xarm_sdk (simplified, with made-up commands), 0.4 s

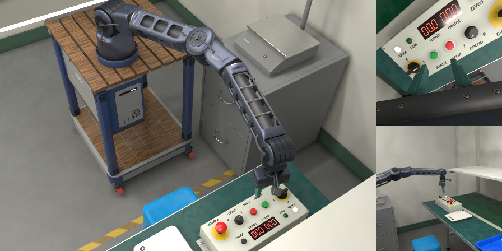R 1147 -26 919, 0 -1 -100, -34 -94 1, 46. Camera 1637 -695 2111, -55 38 -74, 55 84 3
arm.set_servo_cartesian([1146.5, -26.4, 918.5, 179.7, -0.1, -19.8])
arm.set_gripper_position(352)

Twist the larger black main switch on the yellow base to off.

arm.set_servo_cartesian([1146.4, 37.6, 908.2, 179.9, -0.1, -67.7])
